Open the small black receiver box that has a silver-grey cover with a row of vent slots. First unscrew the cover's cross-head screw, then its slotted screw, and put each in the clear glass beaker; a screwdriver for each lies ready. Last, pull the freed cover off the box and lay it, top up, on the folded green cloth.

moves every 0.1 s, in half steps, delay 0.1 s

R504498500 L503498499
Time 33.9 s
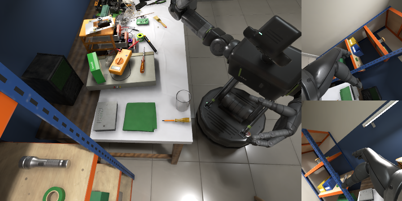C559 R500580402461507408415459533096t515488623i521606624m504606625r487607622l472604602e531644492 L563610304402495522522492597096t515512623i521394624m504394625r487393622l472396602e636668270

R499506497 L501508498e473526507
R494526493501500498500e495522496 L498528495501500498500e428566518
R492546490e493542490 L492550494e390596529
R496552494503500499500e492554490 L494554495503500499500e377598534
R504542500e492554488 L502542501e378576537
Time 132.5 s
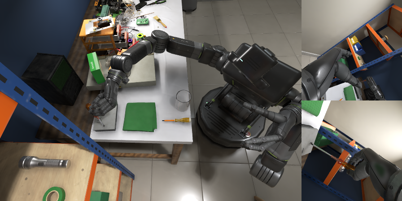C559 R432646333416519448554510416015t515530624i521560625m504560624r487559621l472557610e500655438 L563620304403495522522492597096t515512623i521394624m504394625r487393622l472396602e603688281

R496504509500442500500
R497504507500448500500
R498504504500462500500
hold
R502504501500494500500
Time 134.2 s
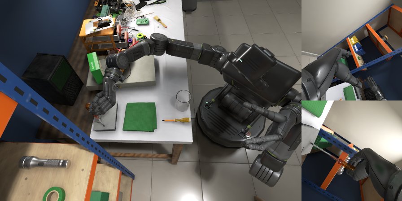C559 R432646333417519448555510417015t515530624i521560625m504560624r487559621l472557610e500656438 L563620304403495522522492597096t515512623i521394624m504394625r487393622l472396602e602688281

R506498492500542500500e514450484
R506498492500544500500e510464474
R504498491498546499500e503480460
R502498490498552499500e502486444
R501498489498558499500
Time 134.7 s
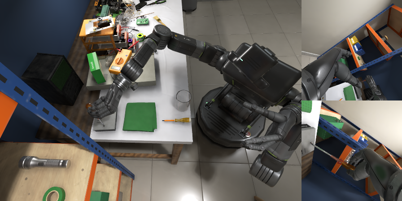C559 R432646332404519481521510403015t515530624i521560625m504560624r487559621l472557610e503645435 L563620304403495522522492597096t515512623i521394624m504394625r487393622l472396602e602688281

R501498487499560502500
R501496489499556502500
R501496494500536500500
R503496499500516500500
R503500503
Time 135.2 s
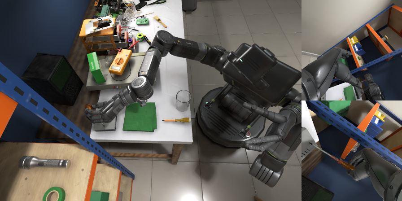C559 R432646331405518524478510403015t515530624i521560625m504560624r487559621l472557610e505641418 L563620304403495522522492597096t515512623i521394624m504394625r487393622l472396602e602688281

R502504505500496500500
R501506507500476500500
R502506510501454498500
R502506514501442498500
R500506513501440498500e488532574
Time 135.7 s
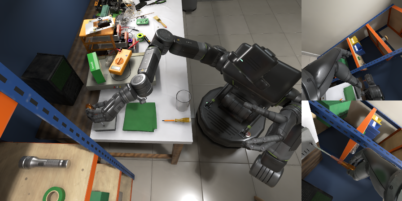C559 R432646332402518511491510401015t515530624i521560625m504560624r487560621l472557610e504642424 L563620304403495522522492597096t515512623i521394624m504394625r487393622l472396602e602688281

R501506512501446498500
R500506509501452498500
R499506508500456500500
R496506509500456500500e484552515
R495504511500456500500e479572497
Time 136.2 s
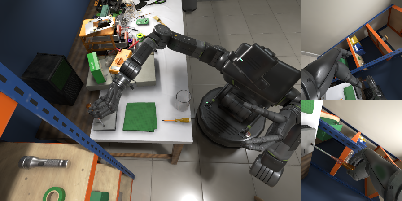C559 R432646332407518469533510406015t515530624i521560625m504560624r487560621l472557610e503647438 L563620304403495522522492597096t515512623i521394624m504394625r487393622l472396602e602688281

R495506511501452498500e479572484 Le503504497
R495504511501446498500e483558466
R495504511500444500500
R496504509500446500500
R495504506500450500500
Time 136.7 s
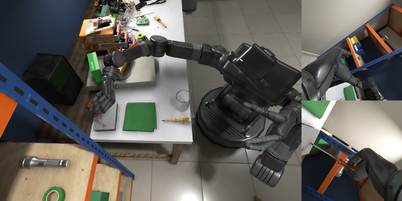C559 R432646334427519434568509427015t515530624i521560625m504560624r487559621l472557610e498660434 L563620304403495522522492597096t515512623i521394624m504394625r487393622l472396602e603688281

R500504504500466500500
hold
hold
R503504499
hold
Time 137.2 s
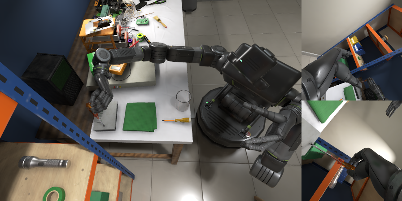C559 R432646334444518419583509445015t515530624i521560625m504560624r487560621l472557610e498660423 L563620304403495522522492597096t515512623i521394624m504394625r487393622l472396602e602688281

R503502499
R502498501
R503496499502510501500
R504496495502526501500
R509498495500540500500
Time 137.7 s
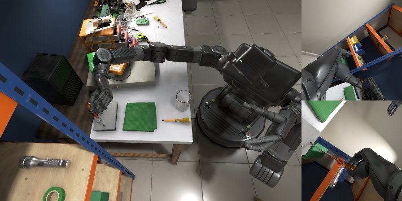C559 R431646334440519422580510441015t515530624i521560625m504560624r487559621l472557610e498659424 L563621304403495522522492597096t515512623i521394624m504394625r487393622l472396602e602688281

R510498493500550500500e502506558
R510498492500556500500e507486547
R509498489499554502500e511462529
R509498491499548502500
R509498491500544500500
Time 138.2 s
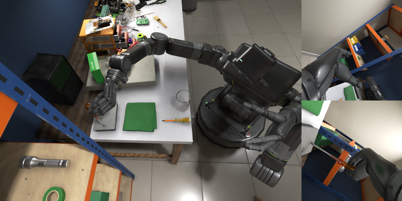C559 R432646333413519454548510413015t515530624i521560625m504560624r487559621l472557610e499657437 L563620304403495522522492597096t515512623i521394624m504394625r487393622l472396602e603688281

R508498493500544500500
R507498490500546500500
R502498490498550499500
R501498489498556499500
R499498488498560499500e506484415
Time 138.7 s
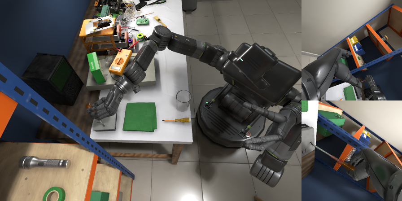C559 R432646332402519490512510401015t515530624i521560625m504560624r487559621l472557610e503645433 L563620304403495522522492597096t515512623i521394624m504394625r487393622l472396602e603688281

R499496488500562500500e512484402
R501496492500546500500e510490419
R503496497499524502500
R503500503
R503504503
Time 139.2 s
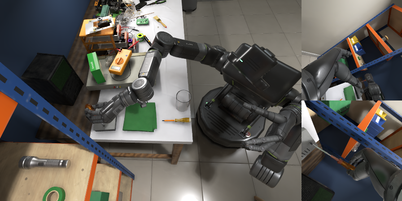C559 R432645331405518525476509403015t515530624i521560625m504560624r487559621l472557610e505641417 L563620304403495522522492597096t515512623i521394624m504394625r487393622l472396602e603688281

R503506503501484498500
R504506506501462498500
R500506513501446498500
R500506515501440498500
R500506513501442498500
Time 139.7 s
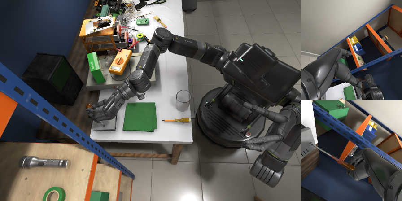C559 R432646332402518500501510400015t515530624i521560625m504560624r487560621l472557610e503643427 L563620304403495522522492597096t515512623i521394624m504394625r487393622l472396602e603688281

R499506511501448498500e496524548
R498506510501452498500e492530532
R498506510500456500500e485544518
R497504512500458500500e482556510
R495504511501456498500e482564492
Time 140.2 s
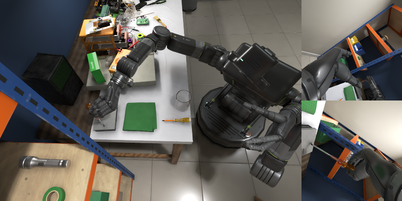C559 R432646333410518461541510409015t515530624i521560625m504560624r487560621l472557610e502649438 L563620304403495522522492597096t515512623i521394624m504394625r487393622l472396602e603688281

R495504511501450498500e481562474
R495504511500444500500
R493504510500442500500
R495504506500446500500i498470484m500491496r502494498
R498504504500460500500
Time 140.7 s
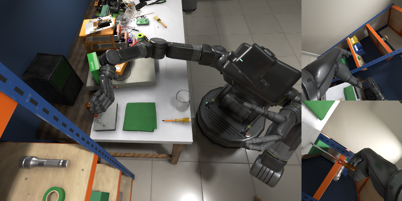C559 R431646334434519427575509434015t515530624i521560625m504560624r487559621l472557610e498661432 L563620304403495522522492597096t515512623i521394624m504394625r487393622l472396602e603688281

hold
hold
hold
hold
R502500501
R502498501502502501500
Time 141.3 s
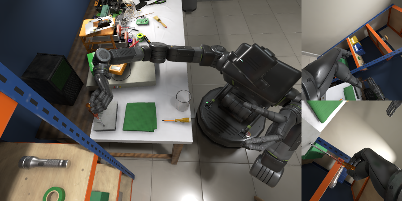C559 R432646334444518419583509444015t515530624i522560625m504560624r489560621l472557610e498659423 L563620304403495522522492597096t515512623i521394624m504394625r487393622l472396602e603688281

R503496499502516501500
R505498498500534500500
R509498495500546500500
R511498494499554502500
R511498490499554502500
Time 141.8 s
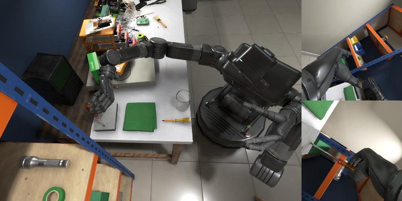C559 R431645333427519435568510427015t515530624i522560625m504560624r489559621l472557610e498660432 L563620304403495522522492597096t515512623i521394624m504394625r487393622l472396602e603688281

R510498492499550502500
R506498492500544500500
R506498492500544500500e516448490
R507498490500544500500t505543478r500495498e513460477
R506498492500546500500e505478465
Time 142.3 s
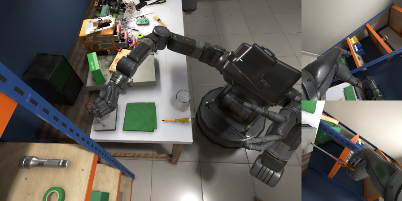C559 R432645333407519469533510406015t516530624i522560625m504560624r489559621l472557610e502648438 L563620304403495522522492597096t515512623i521394624m504394625r487393622l472396602e603688281

R502498490500550500500e503482446
R501498489498556499500e504482429
R501498487497560501500e507480411
R501496489499560502500e513484405
R501496494500542500500
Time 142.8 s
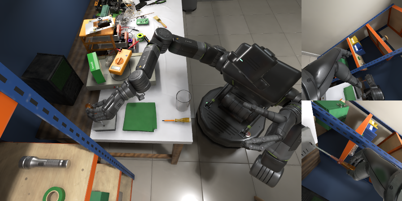C559 R432645332402518512490509401015t516530624i522559625m504560624r489559621l472557610e504643426 L563620304403495522522492597096t515512623i521394624m504394625r487393622l472396602e603688281

hold
R501500503
R503504503500498500500
R503506503500480500500
R503506508500458500500
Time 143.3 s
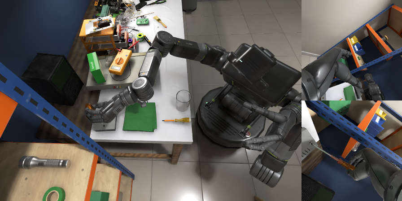C559 R432646332405518523478509403015t516530624i522559625m504560624r489559621l472557610e505641417 L563620304403495522522492597096t515512623i521394624m504394625r487393622l472396602e602687281

R502506514501444498500
R501506516501440498500
R501506512501444498500
R499506511501450498500e494526543
R498506510501454498500
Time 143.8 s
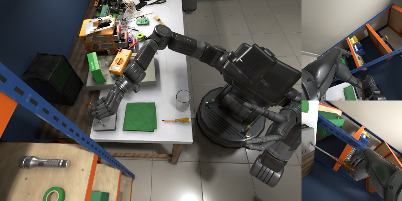C559 R433646332404518481521510403015t515530624i522560625m504560624r488559621l472557610e503645434 L563620304403495522522492597096t515512623i521394624m504394625r487393622l472396602e603688281

R496506509500456500500
R496506509500458500500
R496506509500454500500e479570488
R495506511501448498500e480566471
R494504513501444498500e484548449
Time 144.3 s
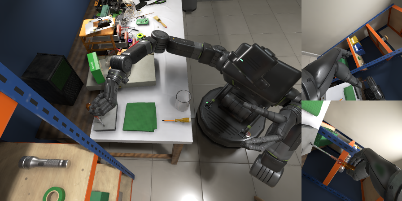C559 R432646333417518447555510417015t515530624i522560625m504560624r488559621l472557610e500655438 L563620304403495522522492597096t515512623i521394624m504394625r487393622l472396602e603688281

R494504508500444500500
R495504506500448500500
R498506504499464502500
hold
R504504502502494501500
